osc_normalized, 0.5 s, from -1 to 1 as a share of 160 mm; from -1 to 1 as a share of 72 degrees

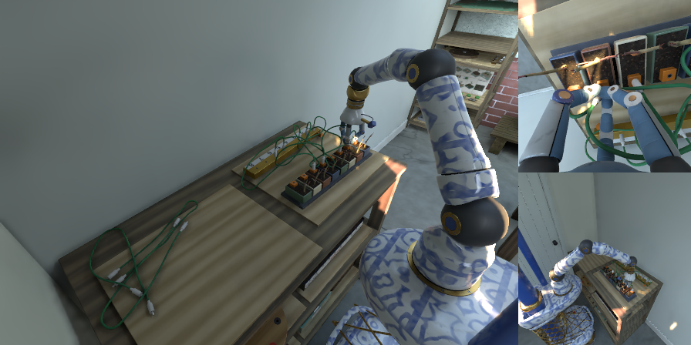R 510 -323 931, 0 -1 -100, 71 70 0, 1, tips 0 -14 146, 3 -3 144, -3 7 147. Base. Camera 99 584 1537, 55 -55 -63, -72 -69 -3

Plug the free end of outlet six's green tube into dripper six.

[0.001, -0.001, -0.005, 0.000, 0.000, 0.000, 0.45, 0.000, 0.168, -0.120, -0.175, -0.096, -0.201, 0.178, -0.106, -0.217, 0.000, 0.000, 0.000]
